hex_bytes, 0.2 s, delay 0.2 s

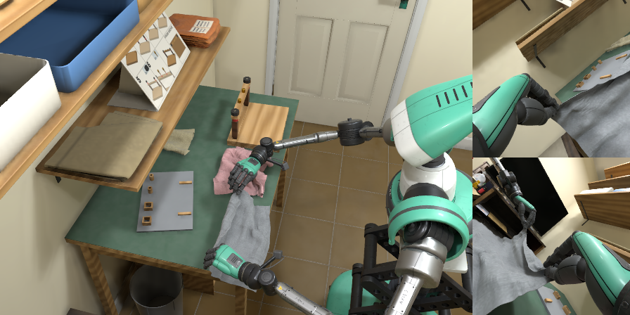R 12 1179 1111, -53 61 -58, -17 -75 -64, 0, tips 13 39 125, 20 50 126, 4 49 125, -13 47 122, -28 49 110. L -66 1169 815, -55 74 38, 60 67 -43, 0, tips 12 -46 123, 21 -49 125, 4 -50 127, -13 -47 122, -28 -49 110. Base. Camera 1286, 0 67 74, 100 0 0

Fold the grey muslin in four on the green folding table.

77480D836800800800FFF8008008008008008008008008008008008008008008007B176B876800800800FFF800800800800800800800800800800800800800800800800800800
